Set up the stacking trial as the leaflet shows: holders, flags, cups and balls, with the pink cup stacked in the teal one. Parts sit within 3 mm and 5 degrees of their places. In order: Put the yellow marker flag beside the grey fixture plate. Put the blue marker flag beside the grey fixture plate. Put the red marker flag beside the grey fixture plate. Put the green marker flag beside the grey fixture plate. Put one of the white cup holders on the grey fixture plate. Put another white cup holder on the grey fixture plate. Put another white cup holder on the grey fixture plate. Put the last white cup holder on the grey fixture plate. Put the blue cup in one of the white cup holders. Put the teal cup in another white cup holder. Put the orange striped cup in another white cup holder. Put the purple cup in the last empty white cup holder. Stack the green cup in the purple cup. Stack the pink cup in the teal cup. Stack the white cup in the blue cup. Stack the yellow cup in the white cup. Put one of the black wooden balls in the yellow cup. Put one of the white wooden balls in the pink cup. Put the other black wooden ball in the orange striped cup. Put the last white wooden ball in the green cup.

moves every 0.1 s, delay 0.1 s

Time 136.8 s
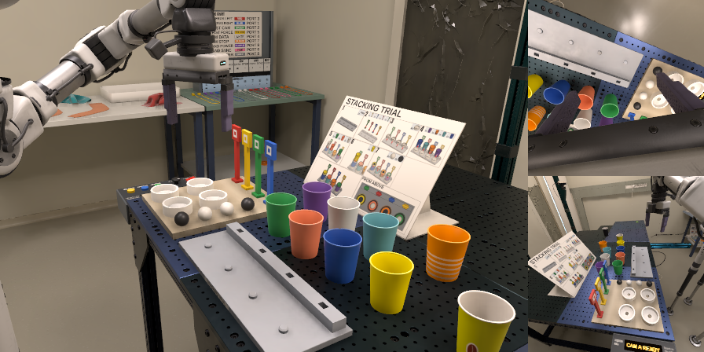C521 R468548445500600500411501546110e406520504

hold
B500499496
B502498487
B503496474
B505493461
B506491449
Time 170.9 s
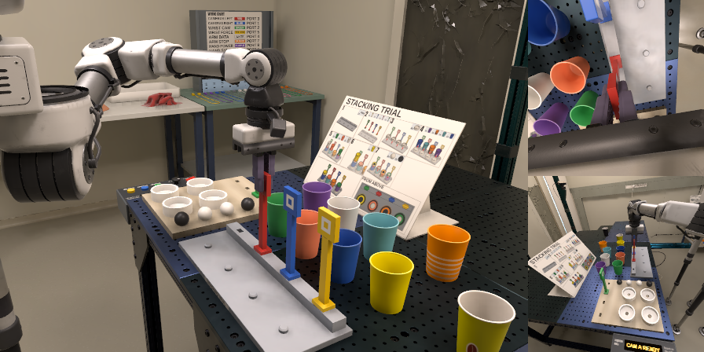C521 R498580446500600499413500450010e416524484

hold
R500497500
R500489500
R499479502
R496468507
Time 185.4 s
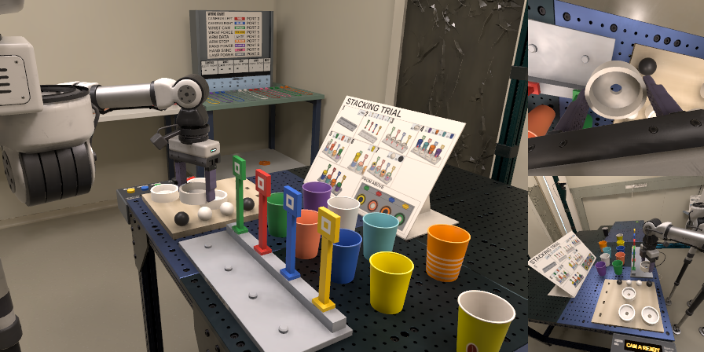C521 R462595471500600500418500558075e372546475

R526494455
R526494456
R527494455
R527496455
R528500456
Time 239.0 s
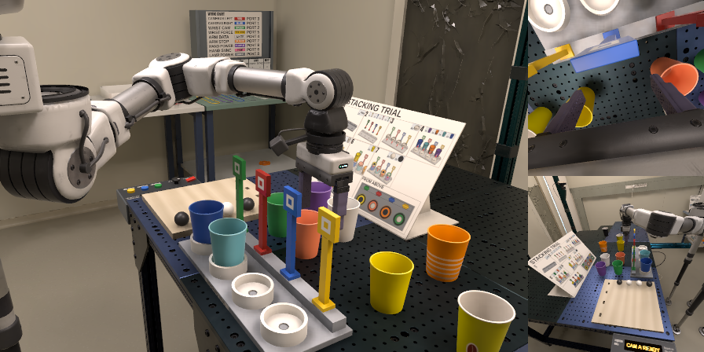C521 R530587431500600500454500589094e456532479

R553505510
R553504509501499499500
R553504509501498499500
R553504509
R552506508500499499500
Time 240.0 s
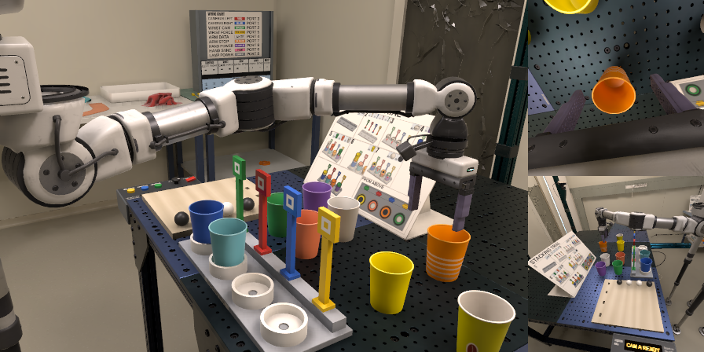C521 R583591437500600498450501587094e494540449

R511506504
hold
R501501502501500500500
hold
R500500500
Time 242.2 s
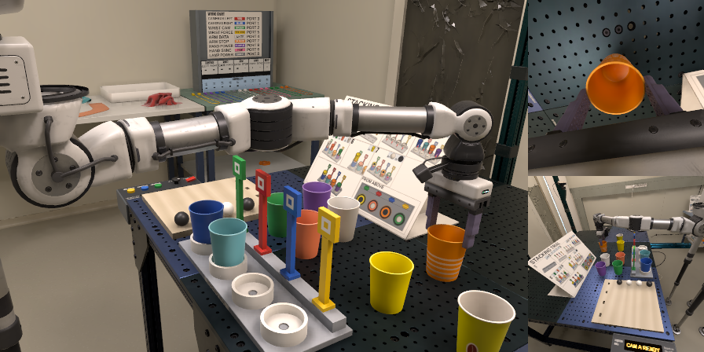C521 R590602439500600499450501587076e500546441

R499476499
R495462497
R490454496
R484450494
R478452490
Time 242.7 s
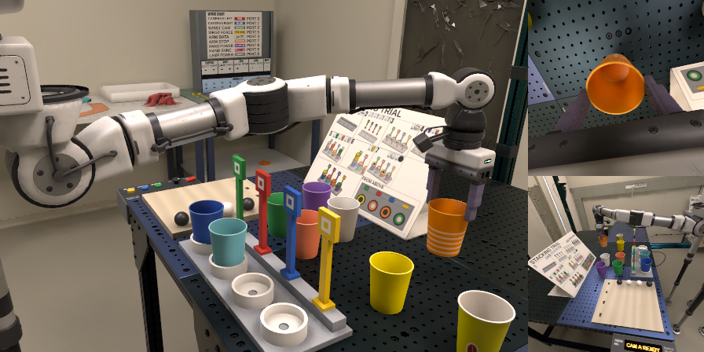C521 R586582437501600500450501587076e496535444

R471456487
R466461485
R461466483
R457471481
R454476480
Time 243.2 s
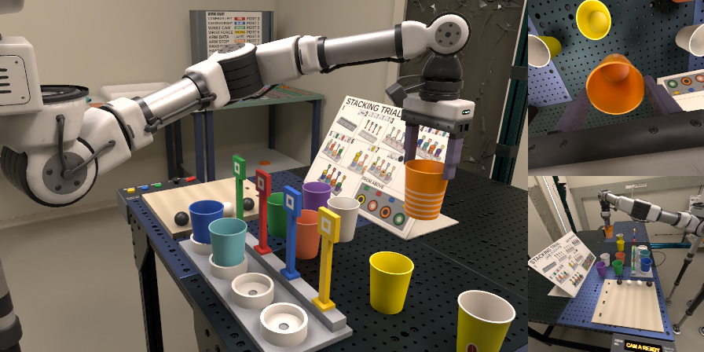C521 R567561429501600500450500587076e483523456

R453479479
R453480478e471482516
R453481479
R453479480
R453477480
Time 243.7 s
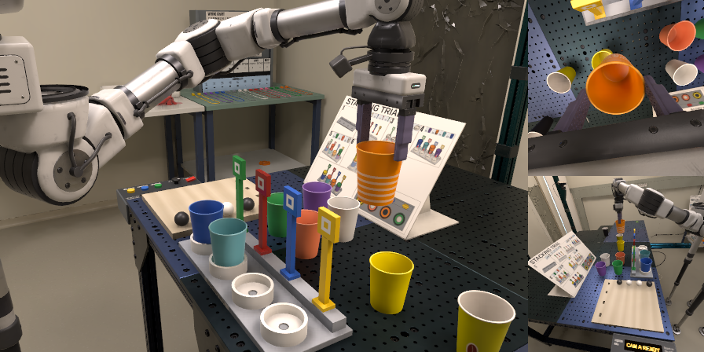C521 R541550418501600501450500587076e467514465

R452481479
R451487479
R449495483
R447502489e468497514
R449512497e465504517
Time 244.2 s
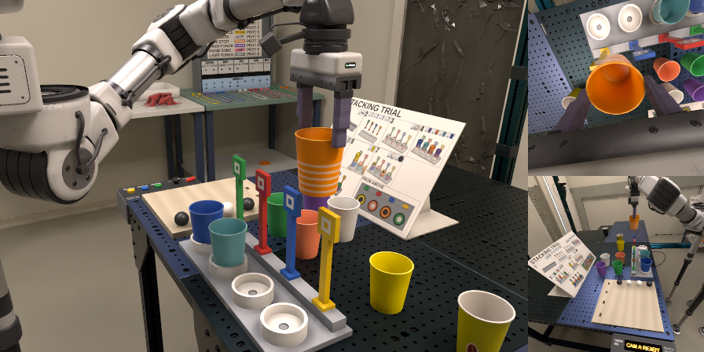C521 R514545409501600501450500587076e452509471

R453522504
R462535509
R472545510
R482551508499501500500
R488553505e488524512
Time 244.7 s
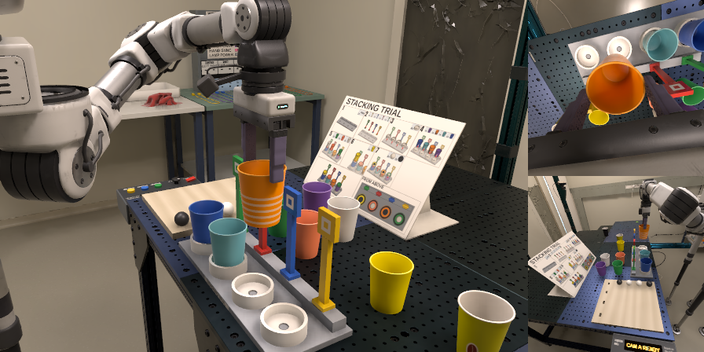C521 R496562412501600500450500587076e439517479

R493553503
R495549502
R497539501
R499527500
R500513500
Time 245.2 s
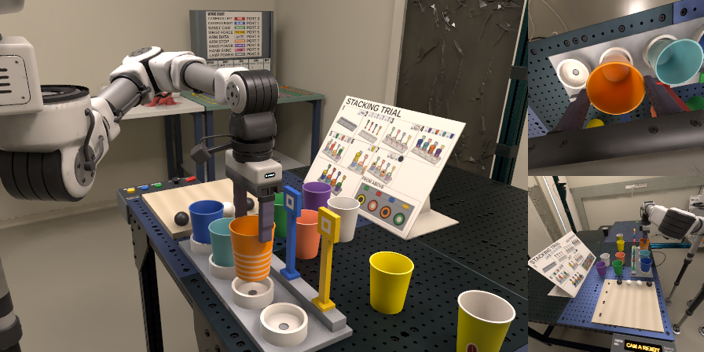C521 R493587414501600500451500587076e436529484

hold
hold
R500500500
R500501500
R500506500
R499511500
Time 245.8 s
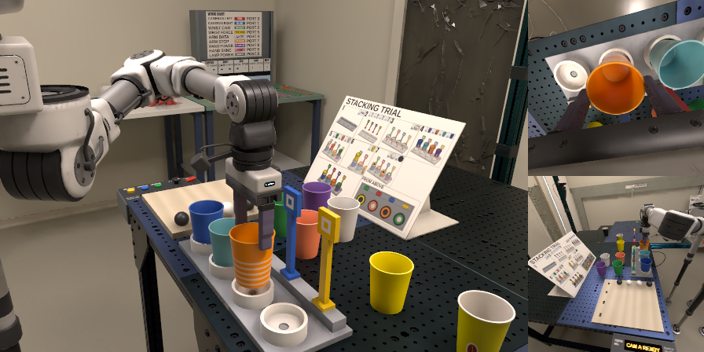C521 R494591414501600500451500587076e437531485

R499512500
R500511500
R500510500
R500509500
R500505500
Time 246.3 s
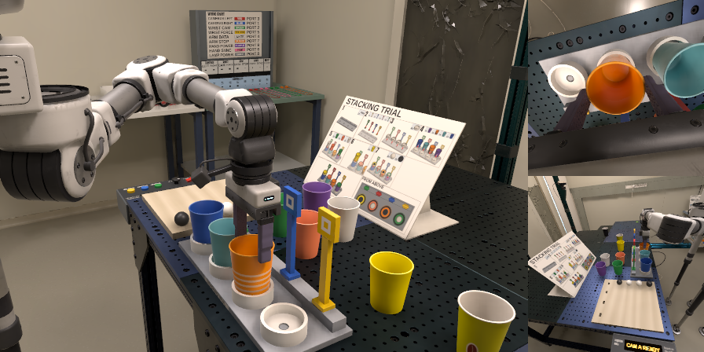C521 R493597414501600500451500587076e437533485

hold
hold
R500500500500500500515
hold
hold
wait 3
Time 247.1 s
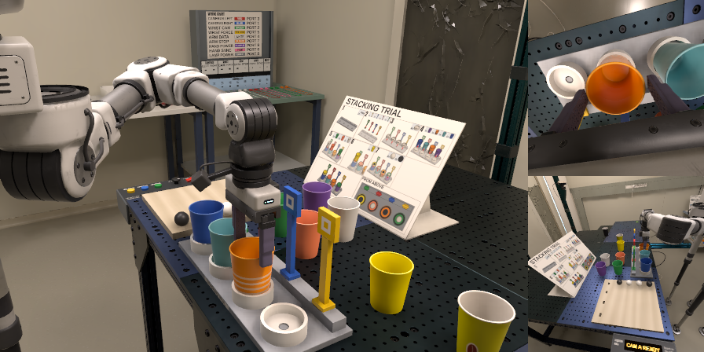C521 R493597414501600500451500587091e438534485

R500495500
R500487501
R498483510
R494484526
R492487540
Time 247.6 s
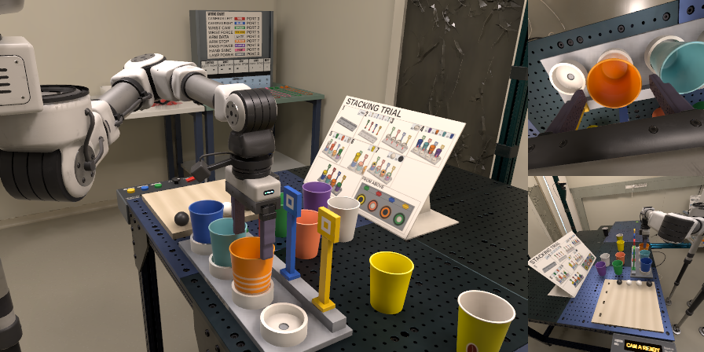C521 R493592416501600500451500587091e435532485

R493489547
R500491549
R510494547
R523497542
R535501535
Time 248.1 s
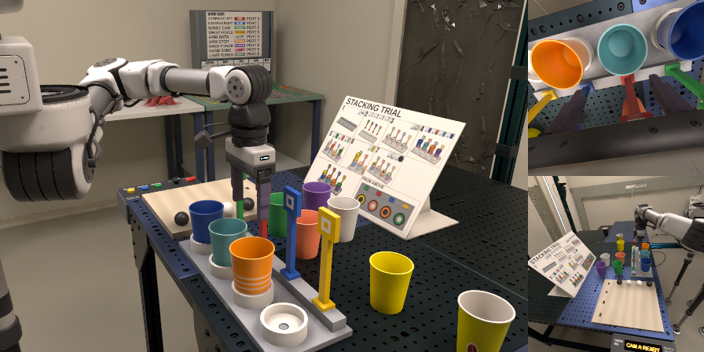C521 R494586442501600499451501587091e416536487

R540504533
R538506536
R532506540
R528506543
R526506545501499500500
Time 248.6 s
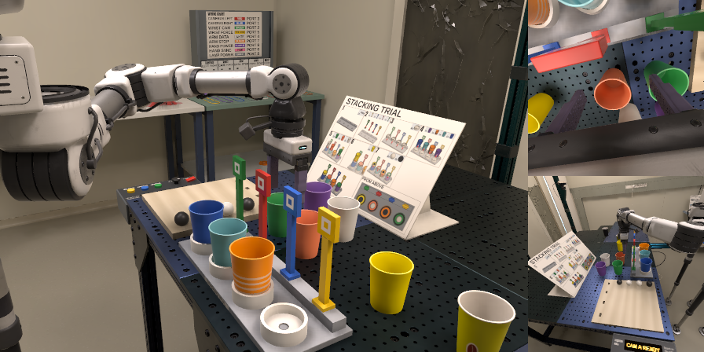C521 R511588460500600499451501587091e425538487

R525506546
R524507547
R523507547
R522507546
R521508545
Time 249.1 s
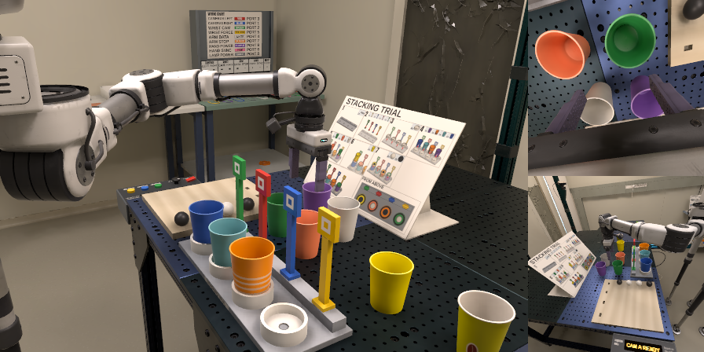C521 R525592488500600499450501587091e437541487

R518508537
R514508526
R509506515
R504503506
hold
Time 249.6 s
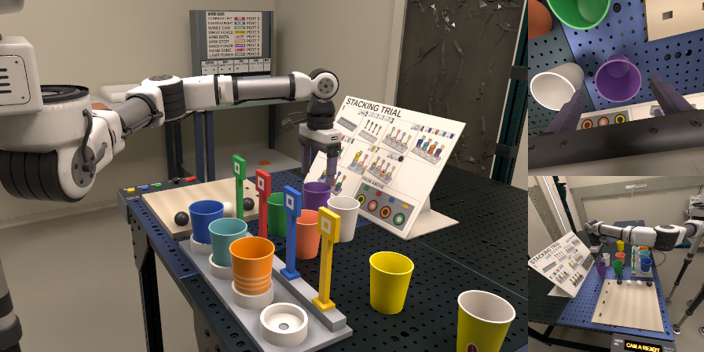C521 R532595502500600499450501587091e444543485

hold
hold
R500509501
R500517501
R500519500
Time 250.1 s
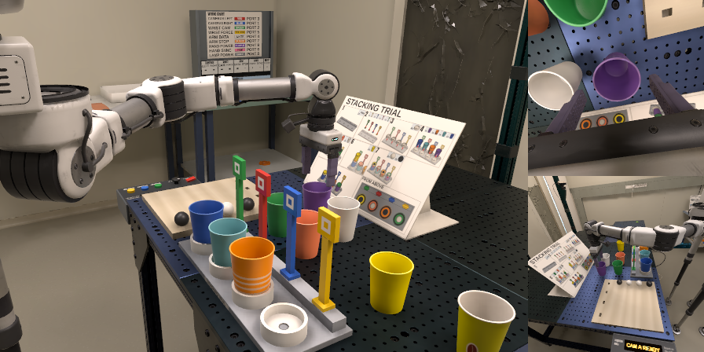C521 R532596503501600500450500587091e444544485

R501516500
R500509500
R500503500
hold
R500500500500500500478
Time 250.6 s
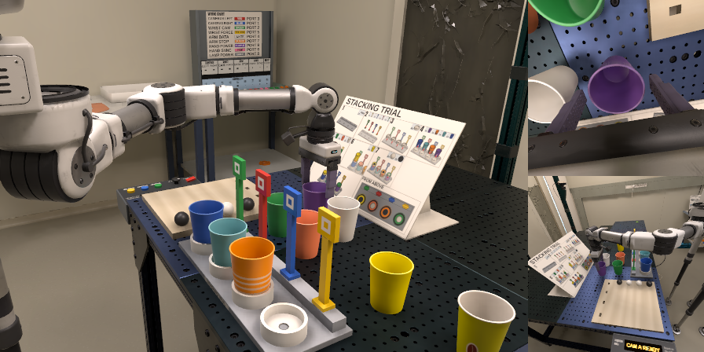C521 R532603503501600500450500587091e444547486

hold
hold
hold
hold
hold
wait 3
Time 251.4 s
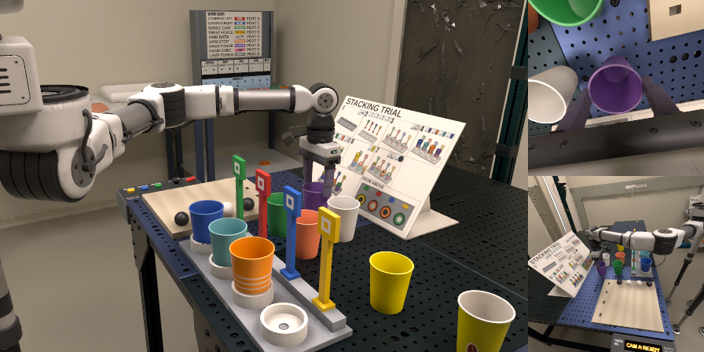C521 R532603503501600500450500587071e444547485

hold
R500489500
R500477499
R499462497
R499452495
R497448489
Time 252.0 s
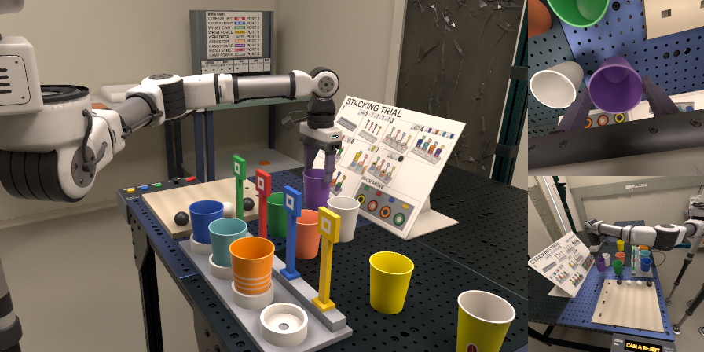C521 R532588502501600500450500587071e444539485

R496449482
R493454474500501500500
R491460466
R489468459
R488476454499501501500
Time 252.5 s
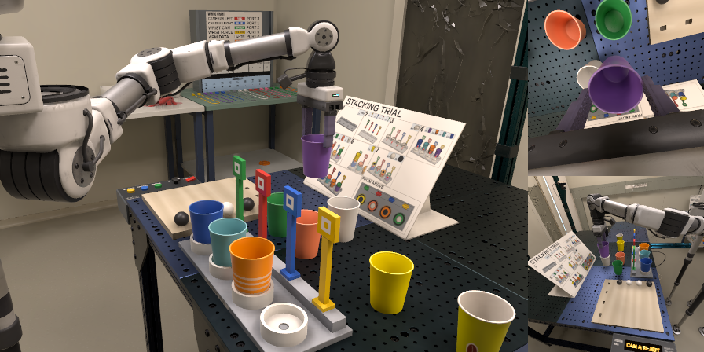C521 R529566488501600501451500587071e441529483

R487482450
R487485449499501500500
R487485448
R487483449500501500500
R487481449
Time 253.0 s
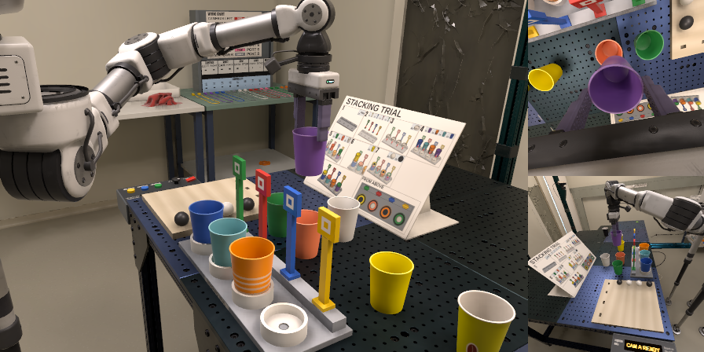C521 R521557461501600500452500588071e436522482

R487480450499501501500
R488480450
R488481449499501500500
R487485448499502500500e507482489
R487489448
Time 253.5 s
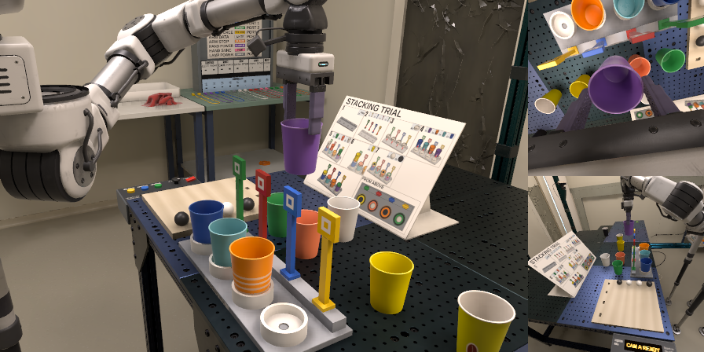C521 R513546431501600500455500589071e439511477

R488497447e519494492
R489507447499501500500e526504495
R491519450e526504494
R493529455500501500500e530511494
R495538462e533521497
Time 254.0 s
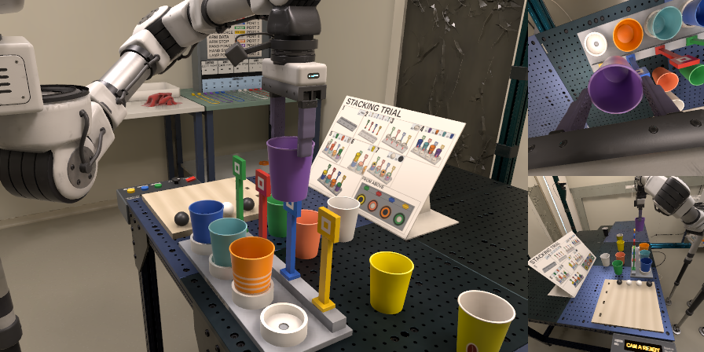C521 R507552404500600501456500590071e451511473

R498544468499501500500
R499549476
R498551482
R499552488
R500549493
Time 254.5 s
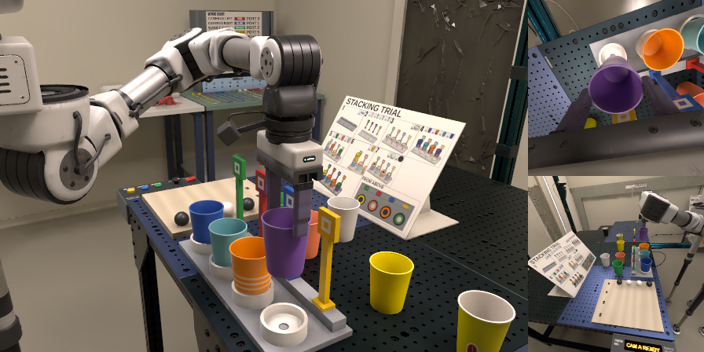C521 R506578392500600500457500590071e464521472

R500539497500501500500
R499526498
R499513499
R500504500
hold
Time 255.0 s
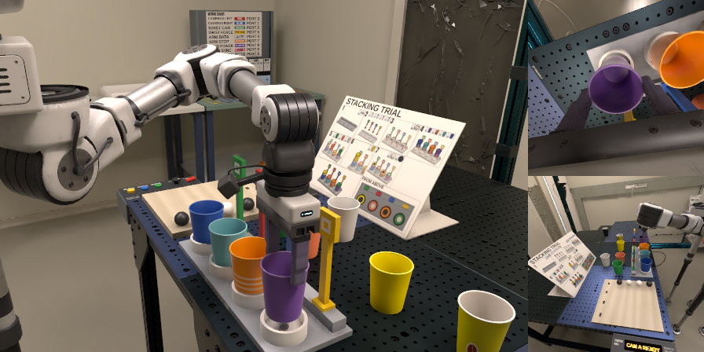C521 R506591391500600500457500590071e466527472

hold
R500505501
R500511501
R500513501
R500511500
R500510500
